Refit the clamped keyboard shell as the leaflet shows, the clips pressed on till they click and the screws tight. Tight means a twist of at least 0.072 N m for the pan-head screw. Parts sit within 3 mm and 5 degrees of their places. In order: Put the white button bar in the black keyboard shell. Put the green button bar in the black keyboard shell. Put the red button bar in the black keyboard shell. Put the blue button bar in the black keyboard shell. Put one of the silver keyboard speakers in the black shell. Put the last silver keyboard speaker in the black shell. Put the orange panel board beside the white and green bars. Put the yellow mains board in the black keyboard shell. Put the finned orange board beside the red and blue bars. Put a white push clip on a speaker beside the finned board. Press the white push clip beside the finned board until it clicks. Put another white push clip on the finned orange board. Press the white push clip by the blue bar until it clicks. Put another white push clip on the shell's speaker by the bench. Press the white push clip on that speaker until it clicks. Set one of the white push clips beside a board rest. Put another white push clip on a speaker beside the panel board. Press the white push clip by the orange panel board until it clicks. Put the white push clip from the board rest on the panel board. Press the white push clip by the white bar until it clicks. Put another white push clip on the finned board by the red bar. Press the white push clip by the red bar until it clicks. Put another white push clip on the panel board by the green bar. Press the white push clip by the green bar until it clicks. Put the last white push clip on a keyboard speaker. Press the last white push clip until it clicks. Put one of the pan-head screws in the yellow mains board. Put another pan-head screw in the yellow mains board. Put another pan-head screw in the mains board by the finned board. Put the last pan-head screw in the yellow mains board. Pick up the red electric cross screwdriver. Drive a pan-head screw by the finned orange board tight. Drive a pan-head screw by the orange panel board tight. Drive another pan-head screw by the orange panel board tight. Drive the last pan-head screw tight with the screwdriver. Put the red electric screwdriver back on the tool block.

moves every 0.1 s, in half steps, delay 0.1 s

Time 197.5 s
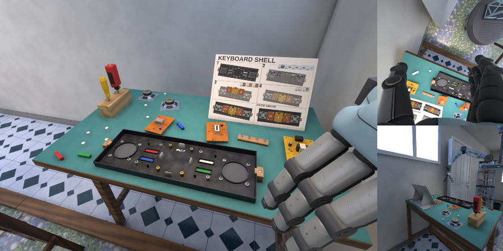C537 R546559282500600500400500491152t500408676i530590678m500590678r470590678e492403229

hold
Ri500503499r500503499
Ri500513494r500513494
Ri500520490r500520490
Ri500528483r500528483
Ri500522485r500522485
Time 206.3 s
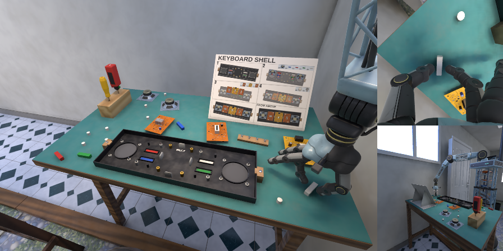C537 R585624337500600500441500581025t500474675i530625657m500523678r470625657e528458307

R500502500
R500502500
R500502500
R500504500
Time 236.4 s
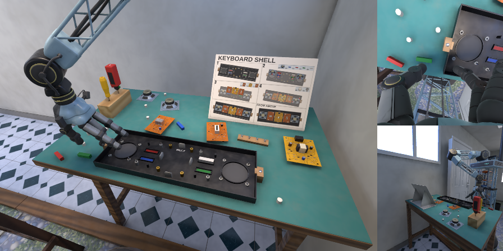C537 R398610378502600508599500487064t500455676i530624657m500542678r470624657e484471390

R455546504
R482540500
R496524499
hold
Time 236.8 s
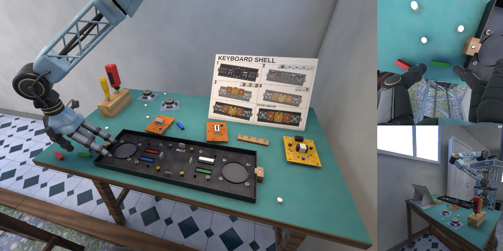C537 R389620379501600509599500487064t500455676i530624657m500542678r470624657e478481392

hold
hold
R502510501
R503522503500502500500
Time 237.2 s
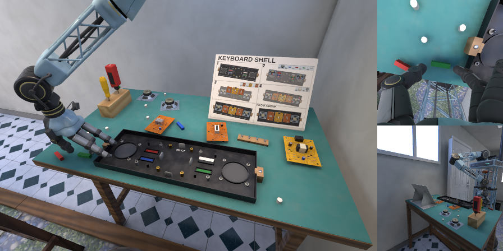C537 R389621379501600509599500487064t500455676i530624657m500542678r470624657e478481392

R502524501
R500520500t500502500m500498500
R500512500t500505500m500495500
R500504500
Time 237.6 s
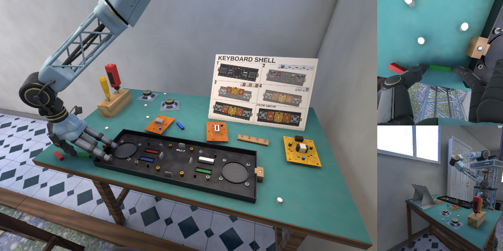C537 R389625380501600509599500486062t500456676i530624657m500541678r470624657e477484392

Rt500505500m500495500
R500502500t500505500m500495500
Rt500505500m500495500
Rt500505500m500495500
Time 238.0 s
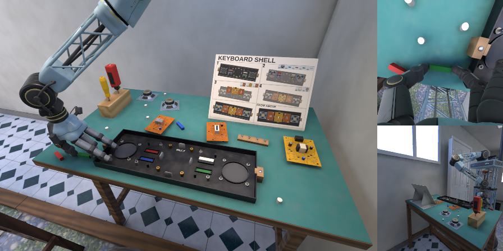C537 R389625380501600509599500487053t500461676i530624657m500537678r470624657e477484392

Rt500501500m500499500
Rt500502499i500498501m500495499r500498501
Ri500496504r500496504
Rt500503499i500493506r500493506
Ri500492506r500492506
R500500500i500494504r500494504
R500498500t500503500i500495503r500495503
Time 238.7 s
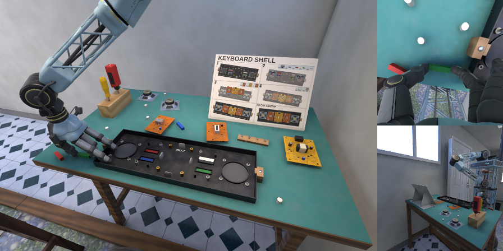C537 R389625380501600509599500486051t500461675i530616664m500536678r470616664e477484392

Ri500496503r500496503
hold
R500498500
R500492500
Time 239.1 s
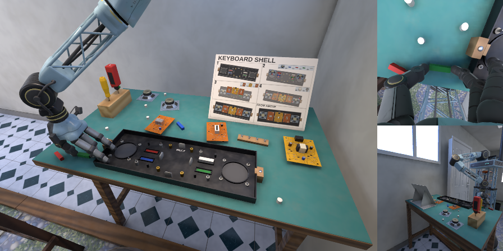C537 R389625380501600509599500487051t500461676i530611667m500536678r470611667e478484392

R501476498
R507460498
R528450495e531452487
R553446489e550440471
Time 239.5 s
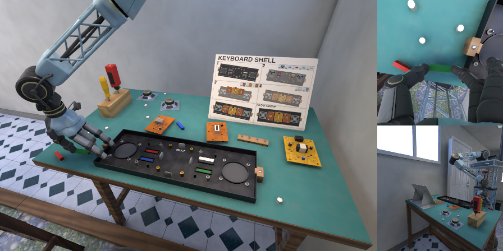C537 R392617379501600509599500487051t500462676i530611667m500536678r470611667e481477391

R578456484e564432457
R593468481500502500500e567432447
R600478479e565436440
R600484479e562436437
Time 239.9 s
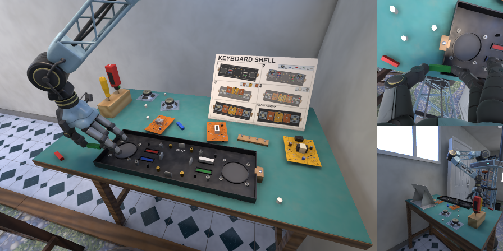C537 R411609375501600509599500486051t500462676i530611667m500536678r470611667e495463380

R602488481498502499500
R603490479
R603492479e549440432
R603492479500502500500
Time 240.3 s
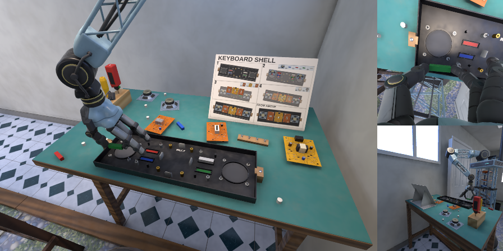C537 R433607371502600509599500485051t500462676i530611667m500536678r470611667e507449365

R603494479
R602494481498502499500
R600496479
R603496479
